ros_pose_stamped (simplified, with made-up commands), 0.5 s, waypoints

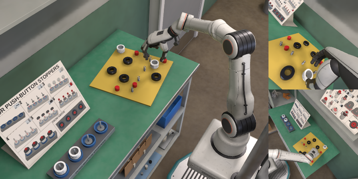R 628 -227 85, 2 2 -100, 95 30 3, 63, tips 21 24 177, 34 108 178, 9 109 178, -14 57 94, -30 55 84. Base. Camera 15 884 1201, 38 -56 -74, -83 -56 0
pose: {position: {x: 0.6281, y: -0.2273, z: 0.0854}, orientation: {x: 0.590, y: 0.808, z: 0.014, w: 0.005}}
gripper: {position: 0.0629}
thumb: {thumb_x: 0.0213, thumb_y: 0.0243, thumb_z: 0.1767}
index: {index_x: 0.0340, index_y: 0.1084, index_z: 0.1782}
middle: {middle_x: 0.0089, middle_y: 0.1085, middle_z: 0.1782}
ring: {ring_x: -0.0143, ring_y: 0.0569, ring_z: 0.0939}
little: {little_x: -0.0303, little_y: 0.0553, little_z: 0.0843}
base: {forward: 0.0000, left: 0.0000, turn_left: 0.000}

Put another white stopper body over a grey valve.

pose: {position: {x: 0.6288, y: -0.2341, z: 0.0769}, orientation: {x: 0.591, y: 0.806, z: 0.011, w: 0.008}}
gripper: {position: 0.0628}
thumb: {thumb_x: 0.0205, thumb_y: 0.0240, thumb_z: 0.1767}
index: {index_x: 0.0340, index_y: 0.1085, index_z: 0.1782}
middle: {middle_x: 0.0088, middle_y: 0.1081, middle_z: 0.1781}
ring: {ring_x: -0.0145, ring_y: 0.0577, ring_z: 0.0932}
little: {little_x: -0.0300, little_y: 0.0554, little_z: 0.0841}
base: {forward: 0.0001, left: 0.0002, turn_left: 0.000}
